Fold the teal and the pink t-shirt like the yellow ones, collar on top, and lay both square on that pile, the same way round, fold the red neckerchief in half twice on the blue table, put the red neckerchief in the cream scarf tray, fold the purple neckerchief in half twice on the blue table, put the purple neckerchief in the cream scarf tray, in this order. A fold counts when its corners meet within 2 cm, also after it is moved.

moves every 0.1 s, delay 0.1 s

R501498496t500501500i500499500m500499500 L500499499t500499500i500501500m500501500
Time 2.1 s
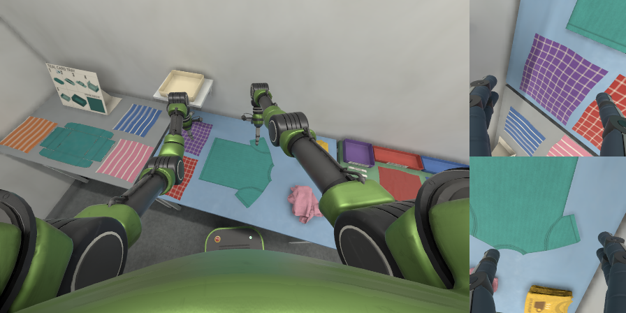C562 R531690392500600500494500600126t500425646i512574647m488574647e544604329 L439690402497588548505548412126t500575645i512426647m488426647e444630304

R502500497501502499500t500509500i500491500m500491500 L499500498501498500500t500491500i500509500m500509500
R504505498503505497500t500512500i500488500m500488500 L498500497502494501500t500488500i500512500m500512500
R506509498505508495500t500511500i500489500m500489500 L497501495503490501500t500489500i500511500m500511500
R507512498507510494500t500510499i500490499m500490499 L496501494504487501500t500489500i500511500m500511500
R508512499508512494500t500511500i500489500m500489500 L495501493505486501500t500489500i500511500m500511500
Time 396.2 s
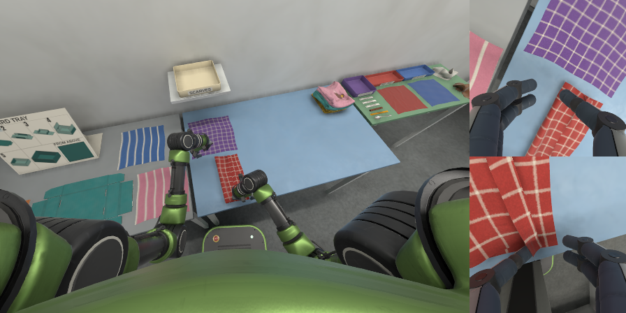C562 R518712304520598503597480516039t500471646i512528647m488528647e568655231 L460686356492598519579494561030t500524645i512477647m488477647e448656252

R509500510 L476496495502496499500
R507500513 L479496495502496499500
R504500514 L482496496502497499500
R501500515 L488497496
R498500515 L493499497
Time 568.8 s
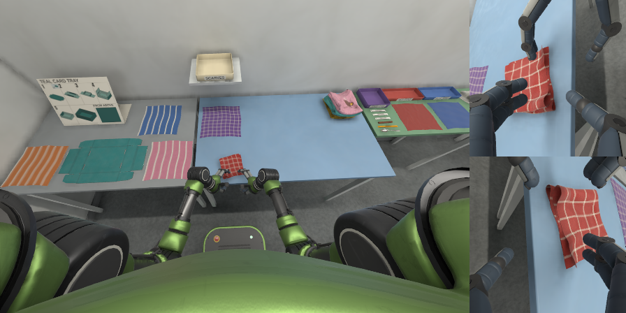C561 R509728335447569549497441580092t500445645i512554647m488554647e556655241 L489716334550570552503558419049t500533645i512466647m488466646e442655236

R502502498 L501494516498499500500t500497500i500503500m500503500
R502502498 L501495518498499500500t500497500i500503500
R501502498 L501495520498500500500t500492498i500508499m500507499
R501502498 L501496520498501500500t500499500i500501500m500501500
R501503498501500500500 L501496519498502500500t500494499i500505499m500505499
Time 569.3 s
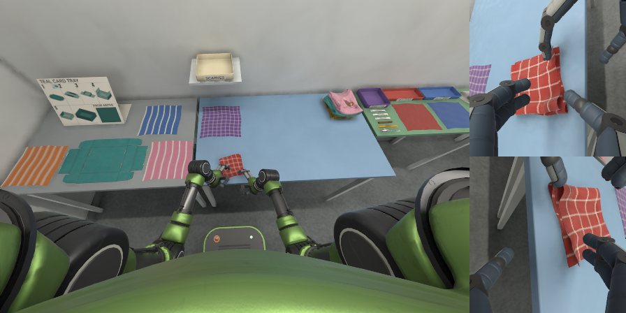C561 R510729335447569549497440580092t500445645i512554647m488554647e556655240 L489714340549571550504556417042t500529645i512470646m488470646e444656242

L502498518498503500500t500501501i500501500m500502500
R501503499 L503499517498504500500t500497500i500504500m500503500
R500502499 L504500517498505499500t500501501i500501501m500501501
R500503499 L505500516498506499500t500496500i500503500m500502500
R500503499 L506501516499507499500t500500501i500501501m500501501
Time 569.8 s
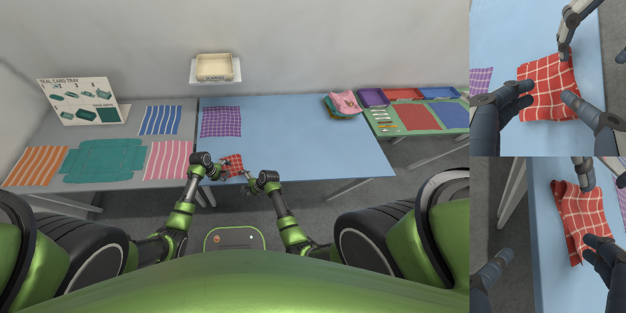C561 R510730334447569550497440580092t500445645i512554647m488554647e556655240 L490713347551572546500554416034t500525645i512475646m488474646e445655252

L508501515499508500500t500495499i500504499m500504499
R500502499 L508501515499508500500t500501500i500501500m500501500
R500502499 L509501513499509500500
R500503499 L509501512499509499500t500502501m500500501
R500503499 L509501510499509499500
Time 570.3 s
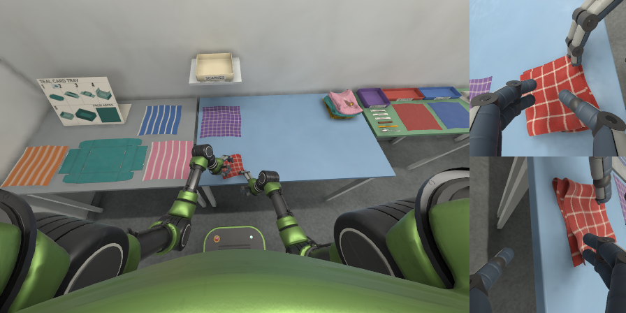C561 R510731334447569550497440580092t500445645i512554647m488554647e556655240 L493714353556573539492552415030t500524645i512477646m488476646e447654262

R500503499 L508501509499508500500
R500503499 L508501507500508500500
R500503499 L508500506500508500500
R500503499 L508501505500507499500
R500503499 L508500505500507499500
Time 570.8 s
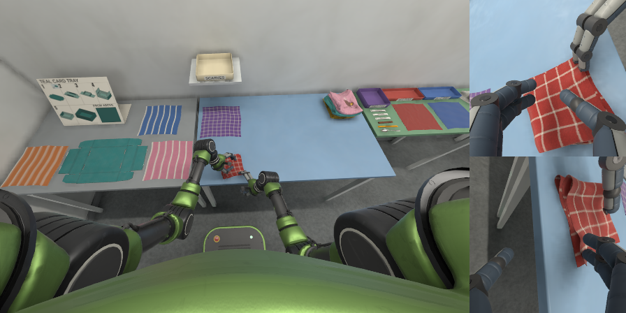C561 R510731336447569550498440580092t500445645i512554647m488554647e555654242 L496714359561573532482551416031t500525646i512477646m488476647e448651272

R500503499 L508501504500506499500
L508500504500506500500
R500502499 L508500503500506500500
R500502499 L507500502500506500500
R500502499 L507500502500505500500
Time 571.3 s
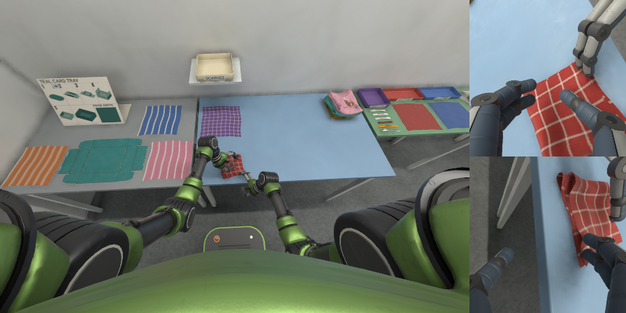C561 R510732336447569550498440580092t500445645i512554647m488554647e555654242 L499714360564572526475551418031t500525646i512477646m488476647e450649277

R500502499 L507501501500505499500
R500502499 L506500501500504499500
hold
L503499500500502500500
Rm500498500 L501500499
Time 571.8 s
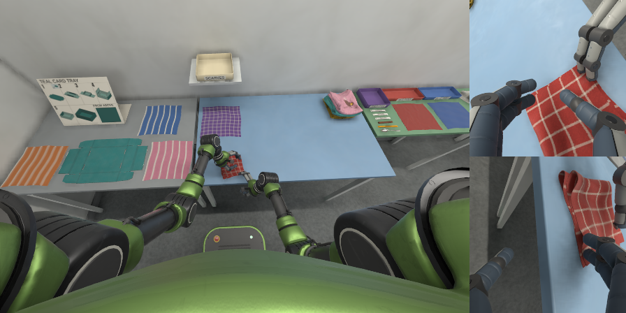C561 R510733336447568550498440580093t500445645i512554647m488556647e555654242 L502714361566572522470552420031t500525646i512477646m488476647e451648281

hold
Rm500497500
hold
Rm500496500
hold
hold
Rm500496501 L500500500
Rm500495501
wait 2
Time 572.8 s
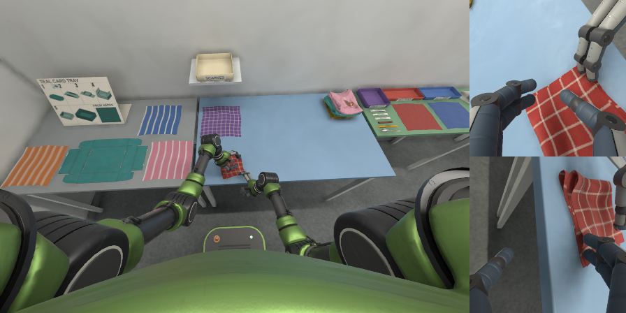C561 R510733336447568551498440580093t500445645i512554647m488555646e555654242 L502715361566572521470551420031t500525646i512477646m488476647e451647282

Rm500495501
R499500500
R499500501m500494501
R499500502
hold
R499501502
R499501503
hold
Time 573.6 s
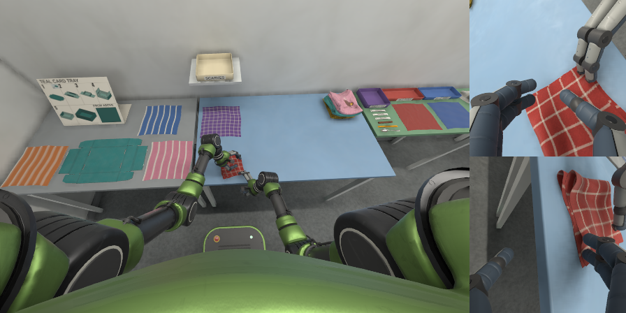C561 R510734335447568550497439579092t500445645i512554647m488554647e556655241 L502716360566572522470551420031t500525646i512477646m488476647e452648279

R499500503
R499500503
hold
R499501503
hold
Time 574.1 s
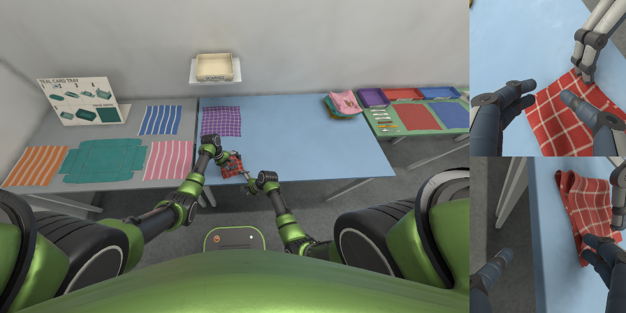C561 R510734336447568550497439579092t500445645i512554647m488554647e556655242 L502716360566572522470551419031t500525646i512477646m488476647e452648279

R499501502
hold
Rm500496501
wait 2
L497499498500499500500
R500500499 L495498497500497500500
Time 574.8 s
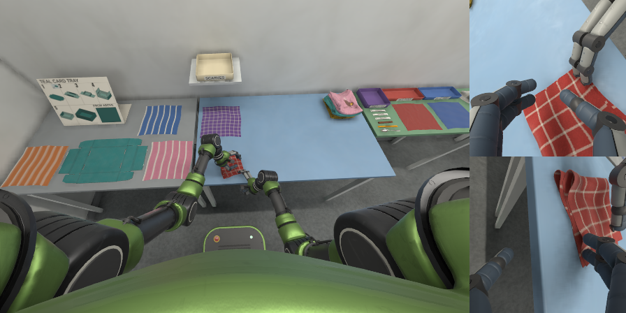C561 R510734337447568550497439579092t500445645i512554647m488554647e556655243 L502716360566572522470551420031t500525646i512477646m488476647e452648279

R500500498 L492498495500496500500
R500500497 L492498494500495500500
R500500496498500500500 L491497494500495501500
R500500496t500501500m500498500 L491497493500495501500
R500500496t500505500i500497500m500496500 L490497492500494501500
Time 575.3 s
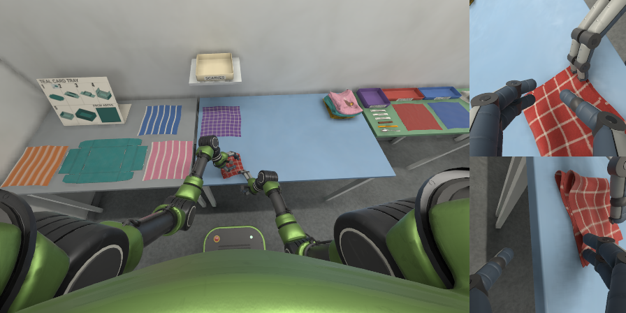C561 R509733338447569550498440580093t500445645i512554647m488555647e554654244 L499714360565572525474551418031t500525646i512477646m488476647e450649278

R500500496t500501500i500499500m500498500 L490497491501494500500
R500500496t500505500i500496500m500496500 L490498490500493500500
R500499495499500500500t500499500i500499500m500497500 L491498490501493500500
R500499495m500496500 L491498489500492501500
R499499495m500495500 L491498488501492501500t500501500i500499501m500499500
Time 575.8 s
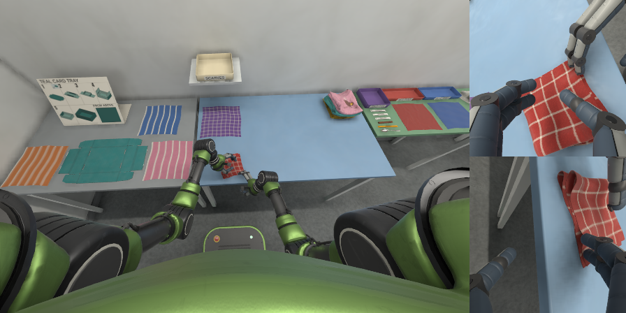C561 R509733336448569550498441580088t500448645i512551647m488555646e554654244 L495713357562573530481551416031t500525646i512477646m488476647e448651272

R499499496499500500500 L490498486501491501500i500499501
R500499496498500500500m500494500 L490498485501490500500i500498500m500498500
R500499495m500494501 L490498483501489500500t500501500
R500499495t500501500m500494501 L490497482502489500500t500502500i500498500m500498500
R500499495m500494501 L491497480502489501500
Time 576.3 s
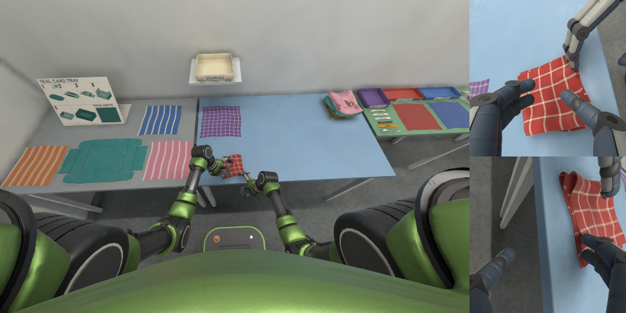C561 R510734333447570548497442581088t500447645i512551647m488553646e556655241 L492714350556573539492552415034t500526646i512475647m488475647e447654260

R500499495498500500500i500499500m500496501 L492498480502490501500t500503500i500497500m500498500
R500499495 L494499480502491501500
R500499495498500500500t500501500m500498500 L495499481502493500500t500503500i500497500m500497500
R500499495498500500500t500505500i500497500m500495500 L497500481502494500500i500497500
R500499495498500500500t500502500i500499500m500497500 L498501481502496500500t500503500i500497500m500496500
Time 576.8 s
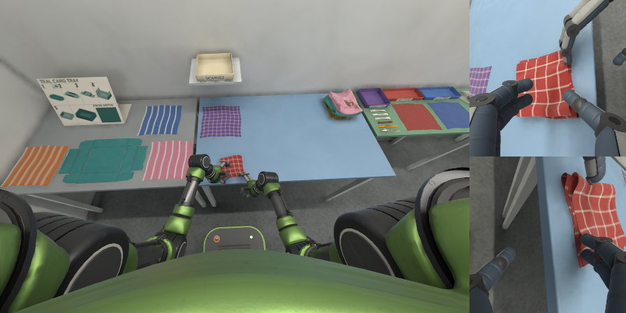C561 R510733332447571547497443582087t500448645i512551647m488553647e556655241 L489713343550572548502554416040t500530646i512472647m488472647e445655248

R500499495497500500500t500504500i500497500m500496500 L499502481502498500500t500503500i500496500m500496500
R500499495t500499500i500499500 L499503481502499500500t500503500
R500498496497500500500m500495500 L499504482502500500500t500504500i500496500m500496500
R500498496497500500500t500499500 L499505484502501500500
R500498496497500500500m500494500 L499506486503502500500t500504500i500496500m500496500
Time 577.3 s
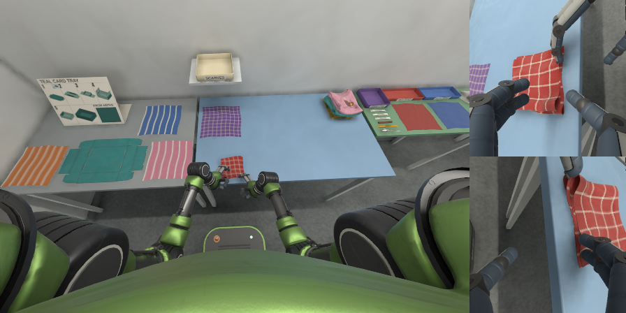C561 R510733330447572545497446584083t500450645i512549647m488552646e556655240 L489714336549571551504556417049t500534646i512467647m488467647e443655239

R500498496497500500500t500501500i500499500 L499506488
R500498495497500500500t500505500i500496500m500496501 L499507490503501500500t500504500i500496500m500496500
R500498495497500500500t500502500i500498500m500496501 L500507492502501500500
R500498496497500500500t500506500i500496500m500494501 L500507494503501500500t500504500i500496500m500496500
R500499496t500499500i500499500m500496500 L500508495t500503500i500496500m500496500
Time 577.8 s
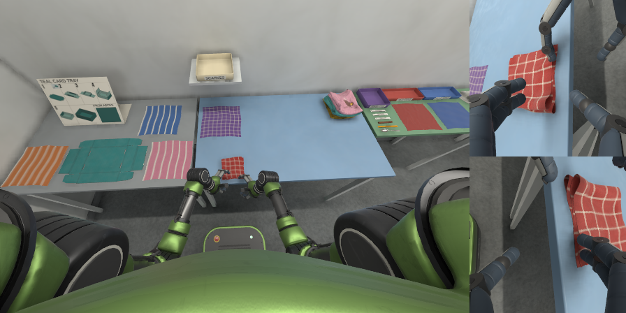C561 R510732329447574542497449586079t500453645i512546647m488551646e556655240 L488717332550569552503559419059t500539646i512463647m488463647e442655234

R500499496497500500500t500499500i500500501m500495500 L500509496503500500500t500503500
R500499496t500498500i500501500m500494500 L500509496t500504500i500496500m500496500
R500498496497500500500 L500509497503500500500
Rt500501500i500499499 L500510497t500503500i500497500m500497500
R500498497498500500500t500504500i500498500m500496500 L500510498502500500500
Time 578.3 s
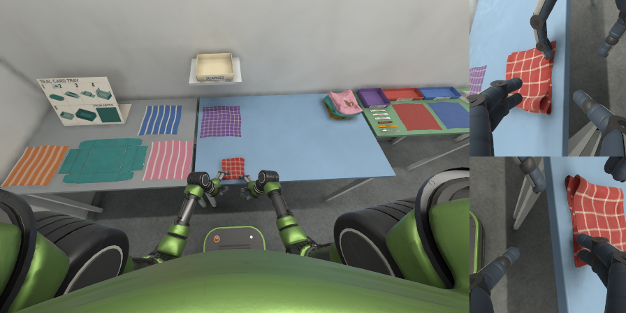C561 R510732327447575540497452588078t500453645i512546647m488549646e556655240 L488721331550567554502562421068t500543646i512458647m488458647e441655232

R500499497498500500500t500501500i500499500 L500510498502500500500t500503500i500497500m500497500
R500499497 L500509498502500500500t500502500
R500499497498500500500m500496500 L500509498502500500500
Rm500495501
L500503499
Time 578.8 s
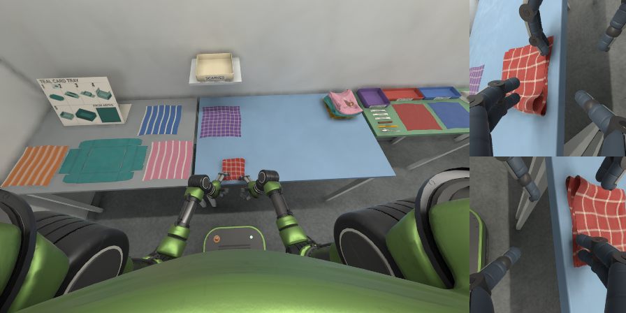C561 R510731326447576538497454589075t500454645i512545647m488548646e556655240 L488724331550566556502564423073t500546646i512455647m488455647e441655232

Rm500495501
Rm500494500
Rm500494500
R499500499m500493500
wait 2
R500501499m500494500e500497502 L500500500e500497501
Rm500494500e499493503 Le500493502
Re499487505 Le501487504
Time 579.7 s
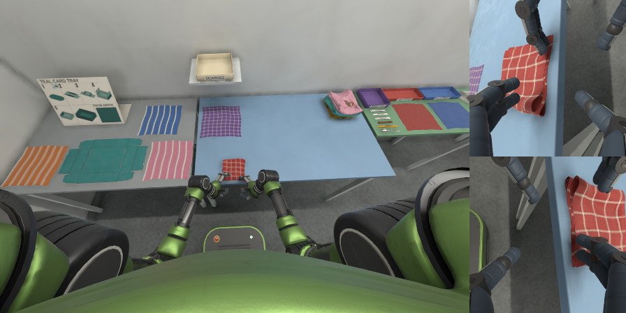C561 R510731326447576538497454589074t500454645i512545647m488546647e556655240 L488725331550566556502564423074t500546646i512455647m488455647e441655232

Rm500494500e498482507 L500500499e501482505
Rm500494500e498478509 Le501479506
Re498477510 Le502477507
Re498478510 Le502478507
Re498480509 Le501480507
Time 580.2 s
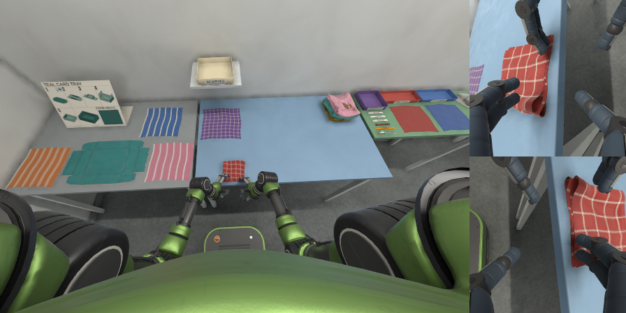C562 R511737322447576538497454589074t500454645i512545647m488545647e556654238 L489731326550566556502564423074t500546646i512455647m488455647e442654229

R500500499 L500499499
hold
hold
hold
L500500499t500501500
R500499499m500494500 L500501500
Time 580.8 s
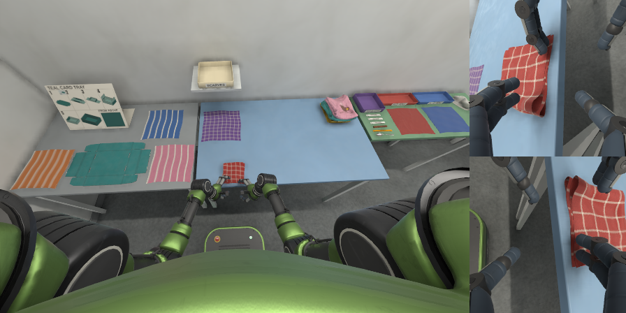C561 R510744326447576538497454589074t500454645i512545647m488545646e555656244 L488738331550566556502564423074t500546646i512455647m488455647e442656235

R500498499
R500497499 L501501500
R500496499 L501502500
R500495499t500501500i500499500m500495500 L501502500i500499500m500499500
R500494499m500497500 L501502500
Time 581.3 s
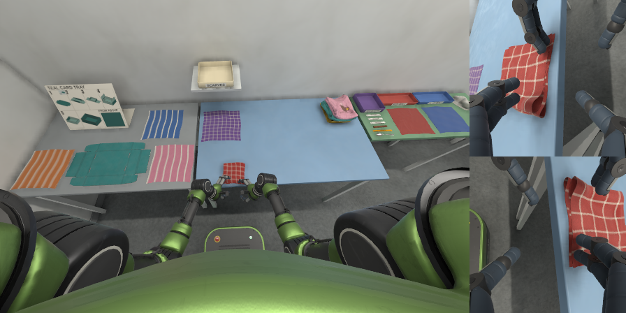C562 R510743326448576538497454589072t500454645i512545647m488542647e555656244 L489739331550566556502564423074t500547646i512455647m488455647e442656236

R500494499m500497500 L501502500
R500493499t500501500i500499500m500503500 L501503500
R500492500t500504500i500496500m500501500 L501503500
R500491501499500500500t500505500m500496500 L501503500
R500489503498499500500t500503500m500497500 L501503500t500501500i500499500
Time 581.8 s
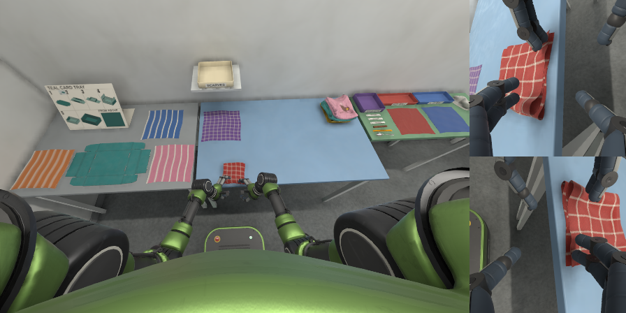C562 R510741326448576537497455589069t500456645i512544647m488540647e555656243 L489740331550566556502564423075t500547646i512455647m488454647e442656237

R500487505496499500500t500503500i500498500m500498500 L501504500
R501486507496498500500t500509499i500493499m500494499 L501504500501500500500
R501486509495498500500t500505500i500495500m500497500 L501504500
R501486511496498500500t500505500i500495500m500495500 L501503500m500499500
R500487512496498500500t500503501i500495501 L501503500
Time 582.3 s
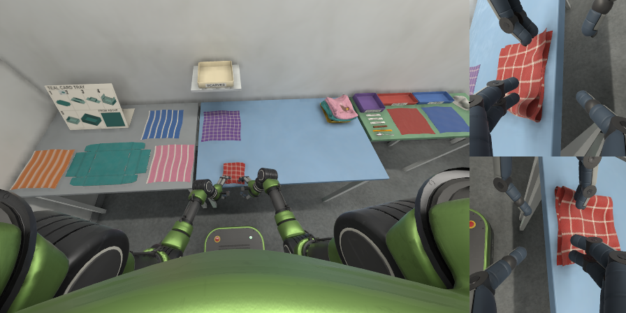C562 R510737328447578533496458591054t500464645i512537646m488534646e555656246 L489741331550566556502564423076t500547646i512454647m488454647e442656238

R500490512496498500500t500505500i500495500m500495500 L500503500
R500493512497497500500t500505500i500495500 L500504500
R501496511498497500500t500505500i500495500m500495500 L500504500
R501498511499497500500t500505500i500495500m500495500 L500504500
R500499511500497500500t500505500i500495500m500495500 L500503499
